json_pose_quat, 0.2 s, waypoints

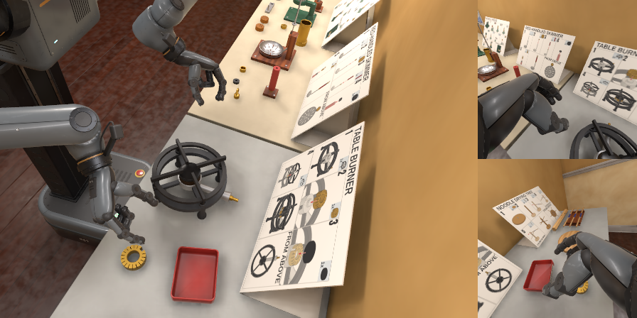R 483 -398 951, 75 8 -66, 1 -99 -11, 46, tips 17 3 124, 27 88 125, 6 44 75, -13 40 67. L 512 -29 989, 42 -48 -77, -70 -71 6, 40, tips 17 -17 124, 26 -73 125, 6 -74 125, -13 -40 67. Camera 676 -657 1571, -5 61 -79, 96 24 12
{"right": {"position": [0.483, -0.398, 0.951], "rotation": [0.052, -0.910, 0.015, -0.412], "gripper": 0.046, "thumb": [0.017, 0.003, 0.124], "index": [0.027, 0.088, 0.125], "middle": [0.006, 0.044, 0.075], "ring": [-0.013, 0.040, 0.067]}, "left": {"position": [0.512, -0.029, 0.989], "rotation": [0.153, 0.874, -0.349, 0.301], "gripper": 0.040, "thumb": [0.017, -0.017, 0.124], "index": [0.026, -0.073, 0.125], "middle": [0.006, -0.074, 0.125], "ring": [-0.013, -0.040, 0.067]}}

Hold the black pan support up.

{"right": {"position": [0.483, -0.397, 0.950], "rotation": [0.054, -0.910, 0.014, -0.410], "thumb": [0.017, 0.004, 0.124], "index": [0.027, 0.089, 0.125]}, "left": {"position": [0.503, -0.077, 0.977], "rotation": [0.139, 0.882, -0.358, 0.275], "gripper": 0.027, "thumb": [0.017, -0.026, 0.124], "index": [0.025, -0.067, 0.125], "middle": [0.006, -0.069, 0.125], "ring": [-0.013, -0.041, 0.067]}}
